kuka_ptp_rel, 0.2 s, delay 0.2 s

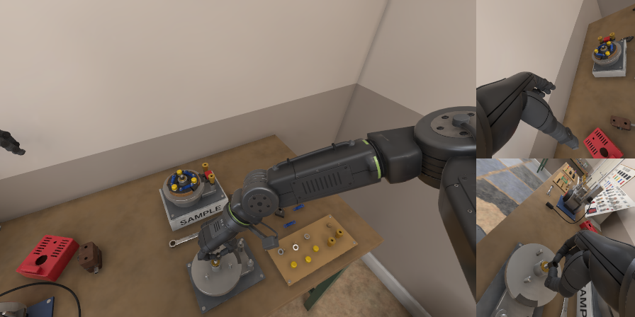R joints 96 25 -117 115 103 -31 -29, 352 39 107, 0 -1 -100, -27 96 -1, 4, tips 14 27 90, 16 48 91, 5 38 53, -8 35 47, -18 35 43. L joints 140 96 -114 112 96 -79 -1, 422 427 331, 0 0 -100, -95 32 0, 81, tips 13 10 103, 18 -89 104, 3 -90 105, -11 -90 102, -24 -88 86. Torso joints 733. Base. Camera 136 0 609, 73 -2 -68, -3 -100 0

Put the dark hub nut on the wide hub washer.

R: PTP_REL {A1 0.00, A2 -0.04, A3 0.01, A4 -0.02, A5 -0.04, A6 -0.01, A7 0.06}
R: GRIP(0.0)
L: PTP_REL {A1 0.00, A2 0.03, A3 0.00, A4 -0.03, A5 0.01, A6 0.00, A7 -0.06}
